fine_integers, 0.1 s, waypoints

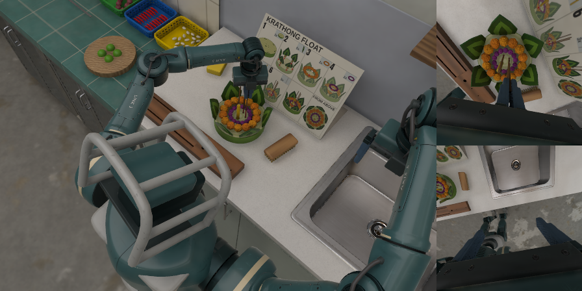R 371 -305 1456, 0 0 -100, 0 -100 0, 110. L 588 188 1093, 0 0 -100, 72 -70 0, 4. Base. Camera -86 -271 2109, 38 34 -86, 66 -75 0
37132,-30513,145592,-31414,3,-2,11000,58755,18809,109274,28940,12207,-66,385,0,0,0

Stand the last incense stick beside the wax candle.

37106,-30476,145621,-31413,-2,-4,11000,58747,18806,108705,28994,12115,-66,0,12,-28,1
